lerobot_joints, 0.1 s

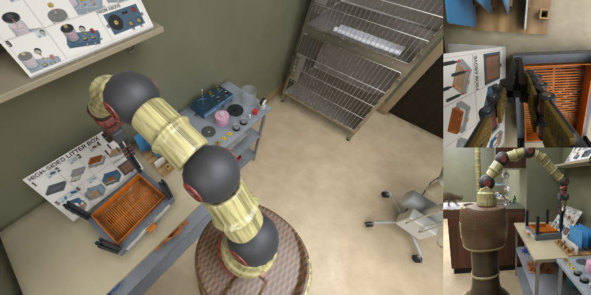R joints 0 35 27 70 1 48 -93, 718 9 255, 0 2 -100, -100 -3 0, 25. Torso joints 344. Base. Camera 29 136 1075, 37 -44 -82, -76 -65 1
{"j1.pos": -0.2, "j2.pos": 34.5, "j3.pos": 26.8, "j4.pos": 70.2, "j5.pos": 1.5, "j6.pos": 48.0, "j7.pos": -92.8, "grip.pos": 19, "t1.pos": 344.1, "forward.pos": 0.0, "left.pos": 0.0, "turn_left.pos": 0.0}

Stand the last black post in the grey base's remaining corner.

{"j1.pos": -0.3, "j2.pos": 35.1, "j3.pos": 27.3, "j4.pos": 70.1, "j5.pos": 1.4, "j6.pos": 46.9, "j7.pos": -92.7, "grip.pos": 0, "t1.pos": 344.2, "forward.pos": 0.0, "left.pos": 0.0, "turn_left.pos": 0.0}
